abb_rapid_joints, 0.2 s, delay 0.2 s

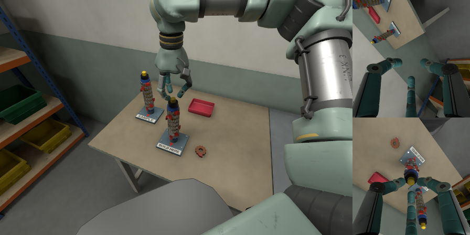R joints 123 35 -106 102 150 -107 38, 466 -167 270, 0 -1 -100, 51 86 0, 30, tips 0 -23 147, 20 11 146, -20 12 146. L joints 100 76 -75 104 138 -83 5, 498 335 312, 46 -55 -70, -45 54 -71, 46, tips 0 31 147, 27 -15 147, -27 -15 147. Torso joints 314. Base. Head -22 45. Camera 100 -29 551, 65 -27 -71, -38 -93 0
T_ROB_R: MoveAbsJ [122.7,35.1,-105.8,102.1,150.3,-107.5,37.8], vmax, fine, tool0;
T_ROB_R: g_MoveTo 29.5;
T_ROB_R: Set_thumb [0.0,-22.7,146.8];
T_ROB_R: Set_index [19.7,11.3,146.4];
T_ROB_R: Set_middle [-19.8,11.5,146.5];
T_ROB_L: MoveAbsJ [99.9,76.4,-74.7,104.5,137.7,-83.1,4.6], vmax, fine, tool0;
T_ROB_L: g_MoveTo 45.7;
T_ROB_L: Set_thumb [0.0,30.8,146.7];
T_ROB_L: Set_index [26.8,-15.5,146.7];
T_ROB_L: Set_middle [-26.8,-15.3,146.6];
Set_torso [313.7];
Set_base [0.0,0.0,0.0];
Set_head [-22.3,45.2];

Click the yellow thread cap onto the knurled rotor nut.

T_ROB_R: MoveAbsJ [121.1,35.5,-105.8,103.5,148.0,-106.0,38.0], vmax, fine, tool0;
T_ROB_R: g_MoveTo 29.7;
T_ROB_R: Set_thumb [0.0,-22.4,146.5];
T_ROB_R: Set_index [19.3,11.2,146.4];
T_ROB_R: Set_middle [-19.3,11.4,146.7];
T_ROB_L: g_MoveTo 45.8;
T_ROB_L: Set_thumb [0.0,30.9,146.1];
T_ROB_L: Set_index [26.9,-15.5,146.7];
T_ROB_L: Set_middle [-26.9,-15.5,146.6];
Set_base [-0.1,0.1,0.0];
Set_head [-22.1,45.2];
